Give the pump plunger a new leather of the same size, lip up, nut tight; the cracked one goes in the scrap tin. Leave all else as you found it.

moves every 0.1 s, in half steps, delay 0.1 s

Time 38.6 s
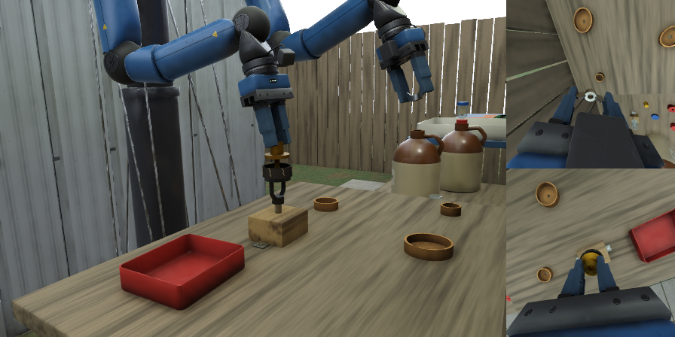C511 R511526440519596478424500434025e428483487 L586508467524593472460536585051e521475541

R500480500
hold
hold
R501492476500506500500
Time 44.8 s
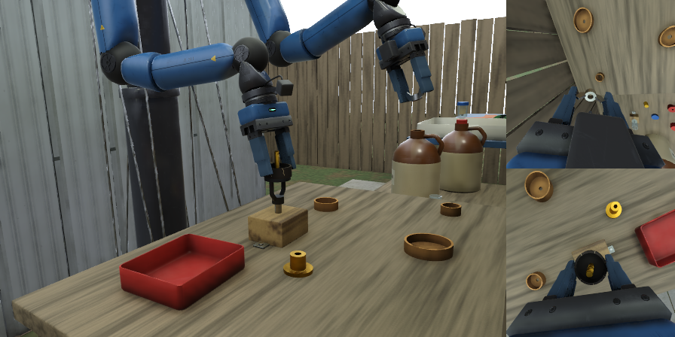C511 R510541441520595477424500435053e426484488 L586508467524593472460536585051e521475541

R500462500
R498450502
R498444502
R500452500
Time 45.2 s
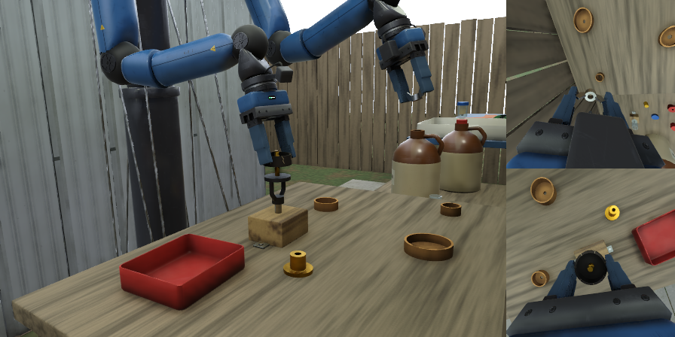C511 R510532441520595477424500435053e426484488 L586508467524593472460536585051e521475541

R500464500
R500480500
hold
hold
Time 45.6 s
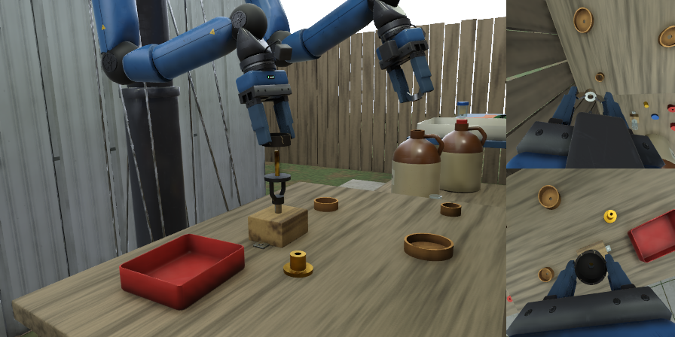C511 R510525441520595477424500435053e427484488 L586508467524593472460536585051e521475541

hold
R480492479500508500500
R459488459500516500500
R441492442502524502500
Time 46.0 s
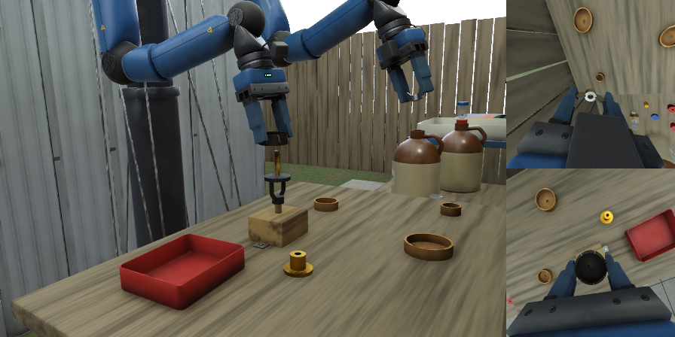C511 R506524436519595476420500439053e426484488 L587508467524593472460536585051e521475541

R428498429502530502500
R427510424500530500500
R428524429498530502500
R434540433498528502500
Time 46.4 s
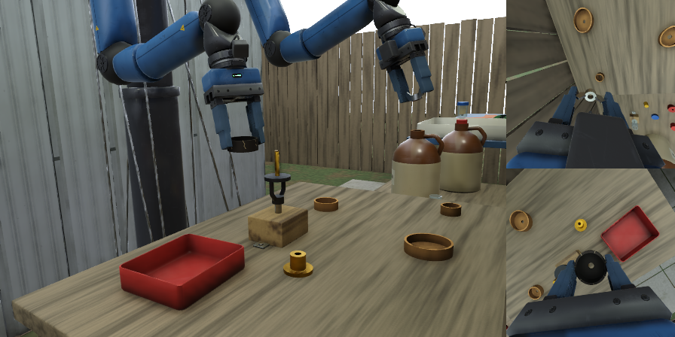C511 R492525422514596474410501456053e424484489 L586508467524593472460536585051e521475541

R437554436498526502500
R443566442498524502500
R450574447498520500500
R454580452498518500500
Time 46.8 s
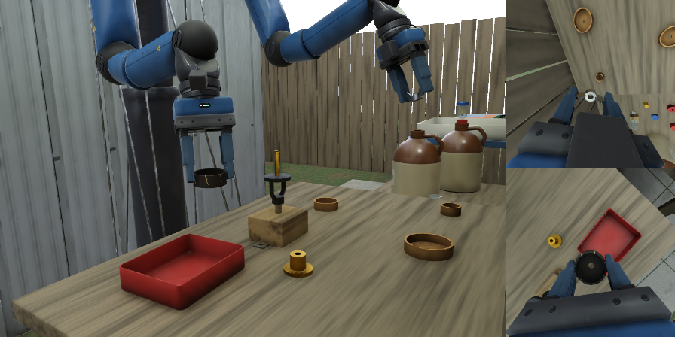C511 R478540407507595471403500476053e425484488 L586508467524593472460536585051e521475541

R455578454498518500500
R462564463498516500500
R475546475498512500500
R488524486
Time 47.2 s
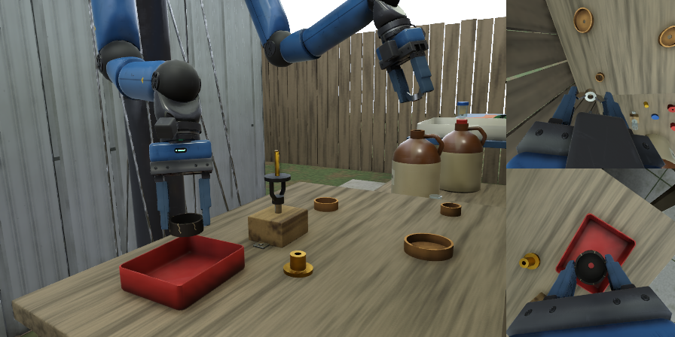C511 R470554400504595470401500487053e426483485 L586508467524593472460536585051e521475541

hold
hold
hold
R500526500
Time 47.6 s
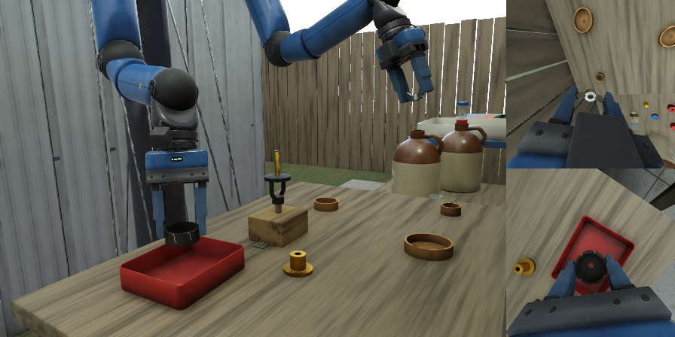C511 R469556399504595469401500488053e427483484 L586508467524593472460536585051e521475541

R500552500
R500560500
R500556500
R500540502
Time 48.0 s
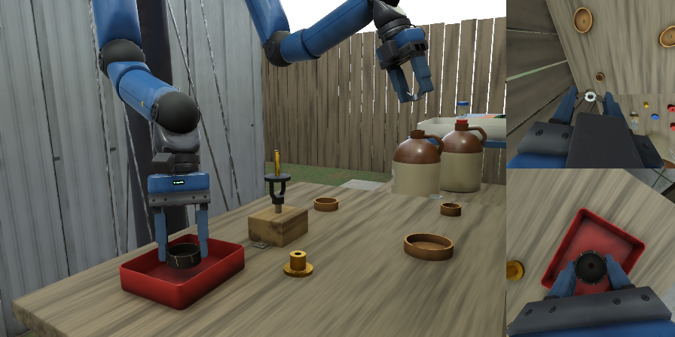C511 R469567399504595470401500488053e428483481 L586508467524593472460536585051e521475541

R500522500500498500515
hold
R498502502500500500500
hold
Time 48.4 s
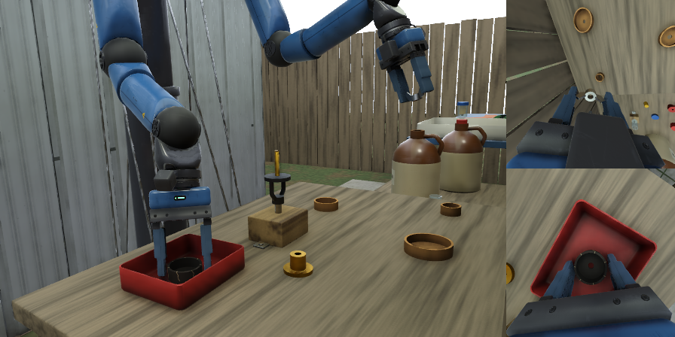C511 R469571399504595470401500487068e429483479 L586508467524593472460536585051e521475541

hold
hold
R500470500
R502440502
R505420507500498500500
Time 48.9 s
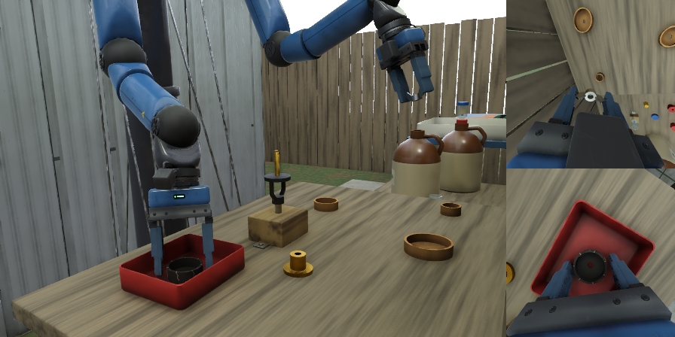C511 R469569398504595470401500487068e429483480 L586508467524593472460536585051e521475541

R510406513500496500500
R519404523502492500500
R530410534502488500514
R540420547502484500500
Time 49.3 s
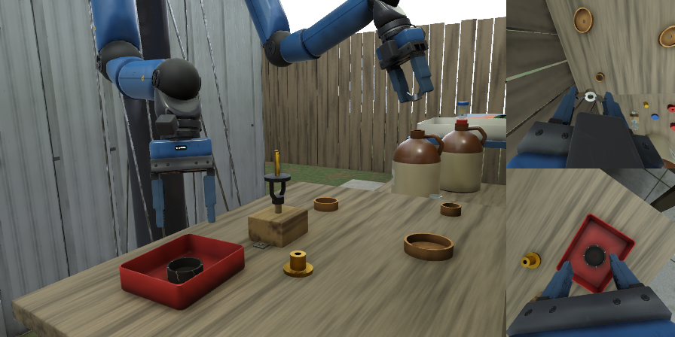C511 R471549402505595470401500484068e426484486 L586508467524593472460536585051e521475541

R549432559502480500500
R558446566502476500500
R562456572504474500500
R563462576504472500500
